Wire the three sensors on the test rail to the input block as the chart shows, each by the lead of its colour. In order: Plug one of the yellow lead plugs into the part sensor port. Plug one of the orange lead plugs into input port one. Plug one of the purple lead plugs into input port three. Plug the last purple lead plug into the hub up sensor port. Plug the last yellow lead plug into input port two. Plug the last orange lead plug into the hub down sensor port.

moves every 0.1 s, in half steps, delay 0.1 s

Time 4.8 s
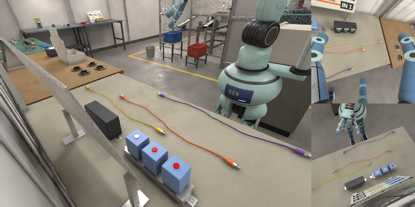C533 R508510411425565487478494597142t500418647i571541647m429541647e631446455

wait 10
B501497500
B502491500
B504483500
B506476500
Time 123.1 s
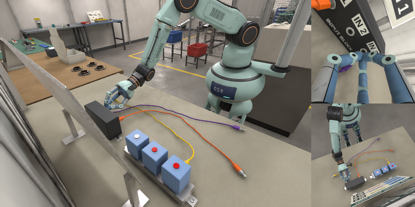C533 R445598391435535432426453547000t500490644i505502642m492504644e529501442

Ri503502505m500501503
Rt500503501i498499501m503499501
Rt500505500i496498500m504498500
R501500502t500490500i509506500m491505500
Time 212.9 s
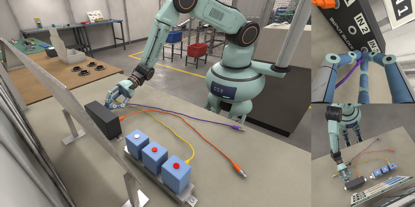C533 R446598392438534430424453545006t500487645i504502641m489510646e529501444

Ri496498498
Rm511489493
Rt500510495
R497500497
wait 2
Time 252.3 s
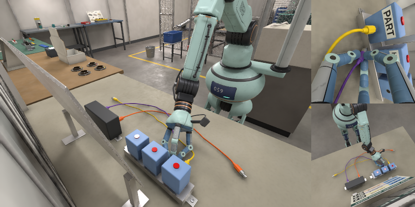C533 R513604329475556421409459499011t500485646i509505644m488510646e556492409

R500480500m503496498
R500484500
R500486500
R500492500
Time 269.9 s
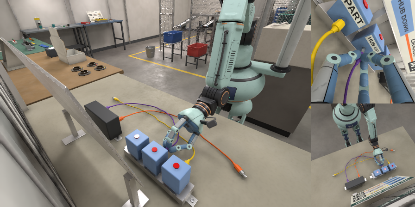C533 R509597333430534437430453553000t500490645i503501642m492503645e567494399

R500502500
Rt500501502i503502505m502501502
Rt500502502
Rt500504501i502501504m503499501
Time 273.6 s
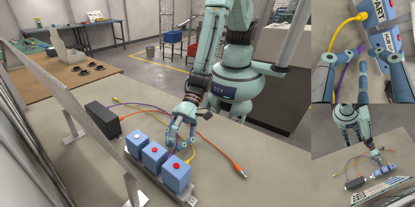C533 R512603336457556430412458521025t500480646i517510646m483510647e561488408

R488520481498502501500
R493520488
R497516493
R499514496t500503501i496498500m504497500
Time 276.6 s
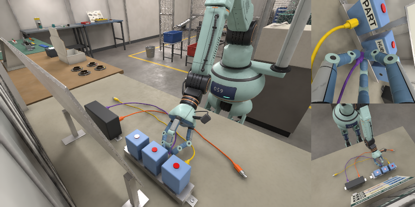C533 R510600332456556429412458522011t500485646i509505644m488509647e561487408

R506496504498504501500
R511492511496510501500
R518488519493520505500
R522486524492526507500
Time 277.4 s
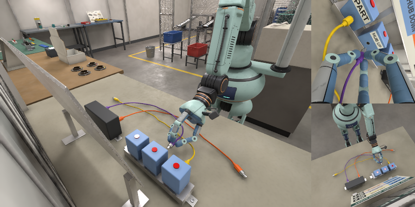C533 R514596338437547438422456545011t500485646i509505644m488509647e568486404

R490508491
R493506494
R497502497m503498498
R499500498
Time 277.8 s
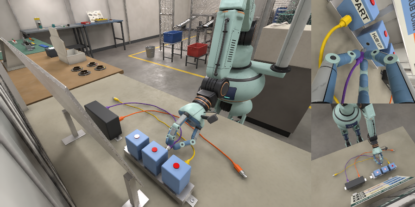C533 R512597336436546439423456546011t500485646i509505644m488510646e568487403

hold
hold
hold
R497500497
R493500494501500497500
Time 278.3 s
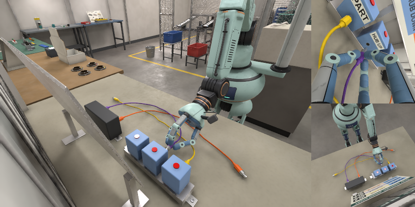C533 R512597336436546439423456546011t500485646i509505644m489510646e568488403

R490500491503500497500m501497499
R489500489503500497500
R489500489503500497500
R492500490
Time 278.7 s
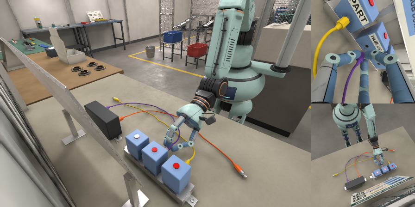C533 R510598334437549439422457546012t500485646i509505644m488510646e567488403

R495498491
R496500495
hold
hold
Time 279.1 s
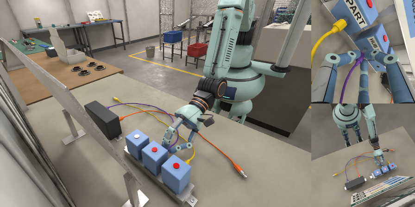C533 R509598333437550440422457545011t500485646i509505644m488510646e567488403

hold
R500500500495502504500t500505498i498499499m505496498
R500500500493502509500
R500502500490500513500
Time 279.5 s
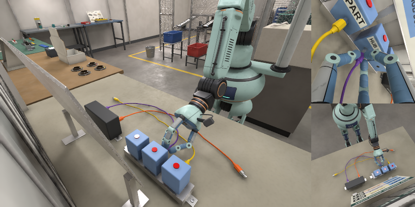C533 R509597333436547439423456547010t500486646i509505644m488510646e567489402

R500502500488500513500t500505498i498499500m505495498
R500502500489500511500
R499502498491500510500
R499500498494500507500
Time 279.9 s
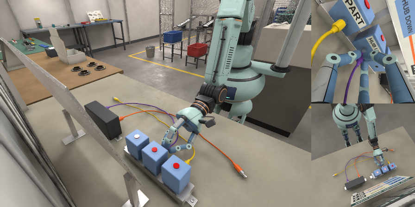C533 R509597333432535436428453551008t500487646i507504644m489510647e566494400

R499502498i499500499m506494497
R497500499t500506497i498499498m507493496
R497500497t500507496i496498497m509492495
Rt500509495i496498497m510491494
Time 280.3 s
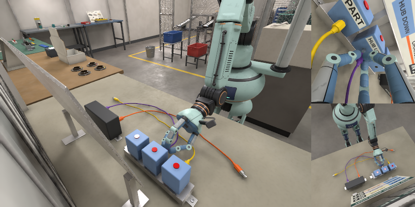C533 R509597332432534435428453551006t500487645i505503642m490510647e566494400

Rt500509495i495497497m511490493
Rt500510495i495497497m512489492
Rt500506498i497498499m508491494
Rt500506498i495498498m509492494
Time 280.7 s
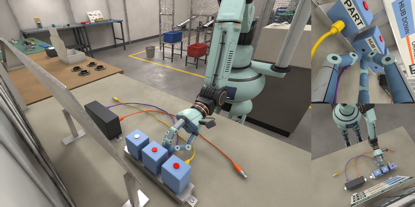C533 R509598332432534435428453551000t500491643i504502641m494506644e566494400

Rt500499503i504503505m499498502
Rt500500502
Rt500500502i504503504m499500502
R501498504502500499500t500490500i511507501m490506500
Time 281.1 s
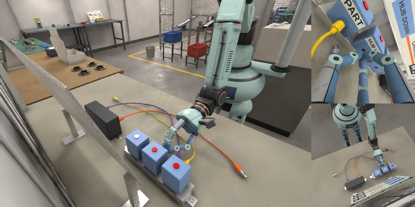C533 R509598332432534435428453551003t500490646i507504646m492504646e566494400

R505496507503500497500t500489500m490506500
R510494509506500493500
R516492513509500490500
R520486518510500487500
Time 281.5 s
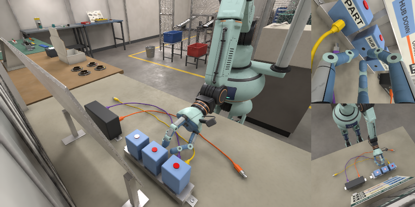C533 R510597334433538436426454550024t500480646i517510646m483510646e567490402

R521484522512500487500
R521486522514500486500
R521488520514500486500
R517490515511500489500
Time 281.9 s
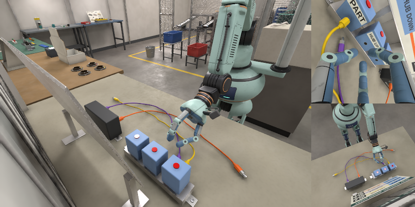C533 R516594339438552441422457545026t500479646i518511646m482510647e571481407

R510494509506500493500
R504496505503500497500
hold
hold
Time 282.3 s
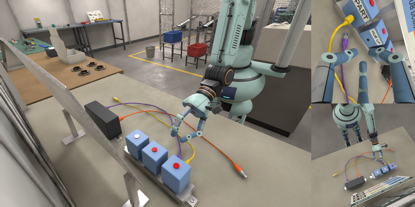C533 R517593341440556443420458544026t500479646i518511646m482510647e572479409

hold
hold
hold
hold
hold
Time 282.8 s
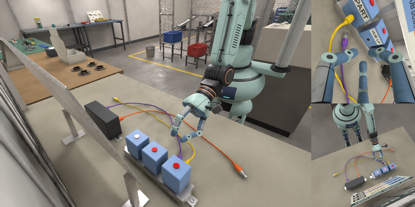C533 R517593341440556443420458544026t500479646i518511646m482510647e572479409

R502494499503494497500
R502484499508488493500
R501474502514480486500
R501472502518472485500
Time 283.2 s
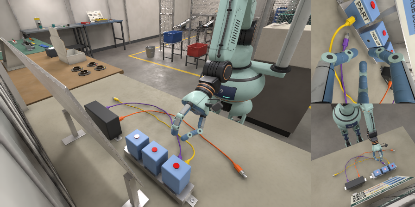C533 R518589340451564441413461531026t500479646i518511646m482510647e572475413

R501478502516468487500
R501488502513468490500
R501496502510468492500
R500514504501464497500
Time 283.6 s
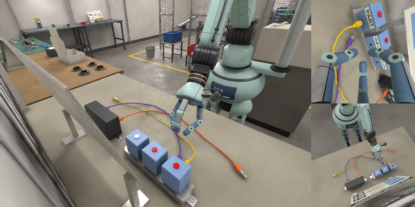C533 R518587341469571437407465506026t500479646i518511646m482510647e570471420

R502534506493462503500
R506550504482464505500
R506554504475470508500
R502546506477478507500
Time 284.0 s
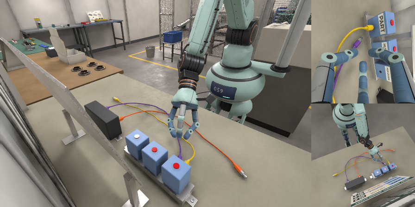C533 R519596341482563424408461489026t500479646i518511646m482510647e559480418

R500530504482488505500
R501516502490494502500
hold
hold
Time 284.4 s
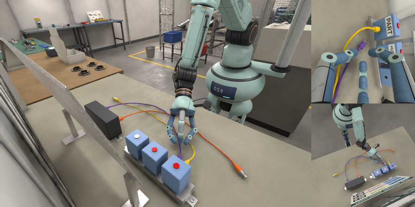C533 R520600342486556418410459487026t500479646i518511646m482510647e554485417

hold
R500502494
R498506484
R496512474
R493516466
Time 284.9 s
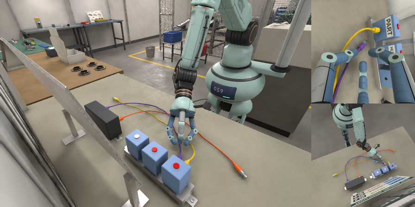C533 R519601339486556418410459487026t500479646i518511646m482510647e554487415

R493518464500502500500
R493520466
R497520475
R499520486
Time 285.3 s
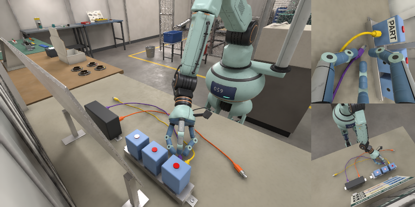C533 R518605332485556419410459488026t500479646i518511646m482510647e554492411

R499514492
R499512496t500503501i497498501m503497501
R497512497
R497512499t500502501i496497500m503497500
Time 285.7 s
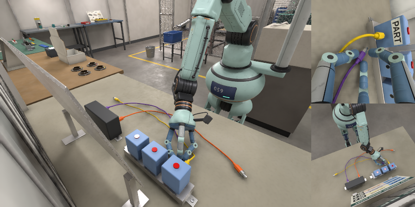C533 R518607331485556418410459488019t500485645i517510647m486511646e553494410

R499512498i497498499m501497499
Rt500503499i493496496m506494496
Ri493496496m506493496
R497512499
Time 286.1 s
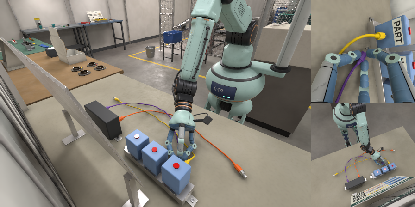C533 R518607330485556418410459488012t500488645i511506645m488511646e553494409

Ri498499499
hold
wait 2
R498508501
R498504501
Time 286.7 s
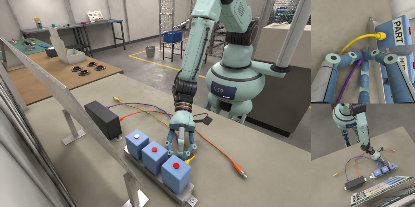C533 R518607330486556418410459488010t500488644i508505643m488511646e553494409

R498500501
R498498501
R498492501
R500488500i500500501m504494498
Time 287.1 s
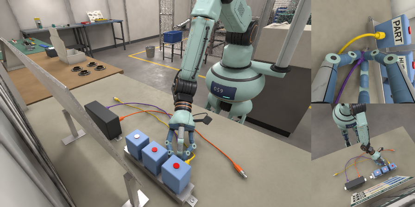C533 R518606330485556418410459488010t500486646i508505643m489510646e554493410

R500484500t500501500i502501502m502495499
R500482500
R500480500t500502499
R500480500t500503499
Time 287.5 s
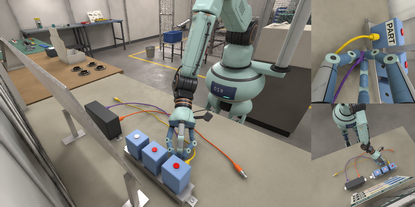C533 R518603330485556418410459488012t500485646i510506645m488509646e555490411

R500482500
R500486500
hold
R500498500
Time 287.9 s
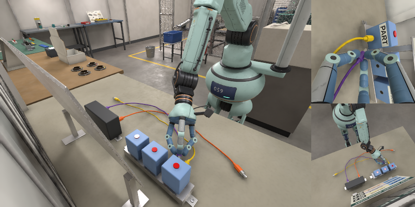C533 R518600330485556418410459488012t500485647i510506645m488509646e556488412

hold
hold
R505492507500504500500
R510484513500508500500
R515472522500516500500
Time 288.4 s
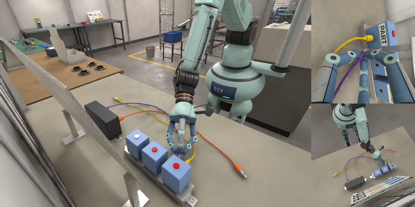C533 R519597333482556419409459492012t500485647i510506645m488509646e557486413

R516468530500524500500
R514470531500532500500
R510478531500538500500
R498492522500540500500
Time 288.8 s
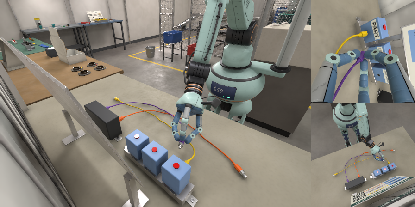C533 R521591339462556426410459515012t500485647i510506645m488509646e565478415

R487506511500540500500
R478518500500538500500t500504498i499500499m503495498
R475522490501530502500m504495498
R476522483501522502500t500505498i498499499
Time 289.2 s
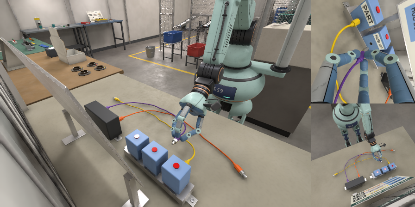C533 R516594340447556436416459534011t500485646i509505644m488509646e568480410

R480520482500514500500m505495497
R484514487t500503499i500500501m504495498
R490508491m503495498
R496502495498502501500
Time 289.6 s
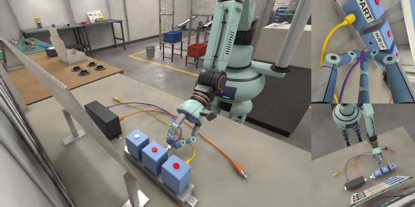C533 R513597336443556440418459540011t500485647i509505645m489509646e568484407

Ri501500500
Rm502495498
hold
hold
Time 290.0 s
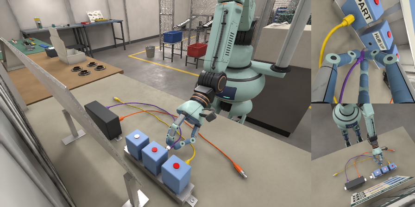C533 R513597336442555440418459540011t500485647i510505645m489509646e568484406

R497500497
R493500494
R490502491501502502500
R489502489
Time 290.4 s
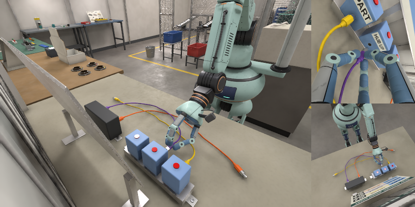C533 R511598335441555440419458541011t500485647i510505645m489509646e567485406

R489500489
R490498491
R493500494
R497500497
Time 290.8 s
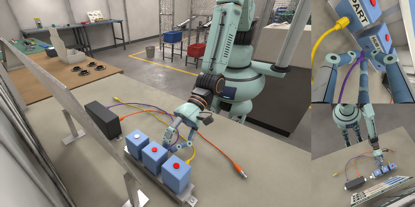C533 R509598333441555440419458541011t500485647i510505645m489509646e567486405

hold
R499500498
hold
hold
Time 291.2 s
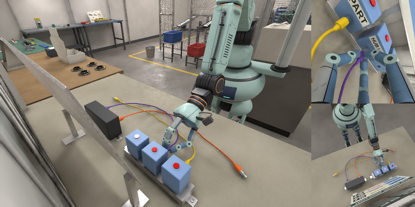C533 R509598333441555440419458541011t500485647i510505645m488509646e567486405

R500500500496500506500
R500502500489500511500i499500499m503495498
R500504500484500515500t500504498m504495498
R500502500483500517500
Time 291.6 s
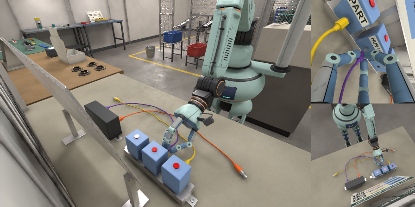C533 R509598333438547437422456544011t500485647i509505644m488509646e566489403

R500502500485500517500
R500502500486500514500t500505498i498499500m506495497
Rt500506498i497498499m507494496
R499502498497500503500t500504498i501500500m504496497
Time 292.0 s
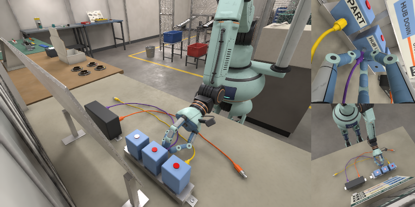C533 R509598333434535433426453548009t500485646i507504644m489509646e565494401

Ri501500500m504495497
Rt500505498i500500499m505494497
Rt500503499i501501501m503495498
Rt500504498i499500500m505494497
Rt500505498m506494497
Rt500506497i497498498m507493496
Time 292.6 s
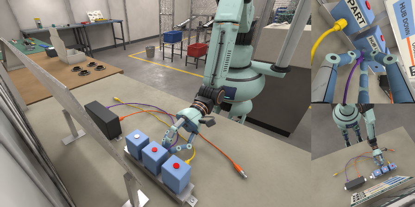C533 R509598333434534433426453548009t500485646i507504643m489509646e565494400

R497500499t500506498i498499499
R496500501500492500500t500507497i498499499m507493496
R495500504500486500500i498499499m508492495
R494500502500488500500t500508496i497498498m509492494
R497500499500498500500
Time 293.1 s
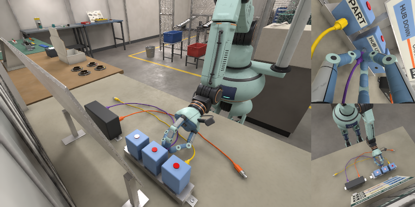C533 R509598334438534429424453544007t500486646i505503642m490509646e562494402

R502500493500516500500i498499499m508491495
R506500489500528500500
R507500491500522500500
R501500497500508500500
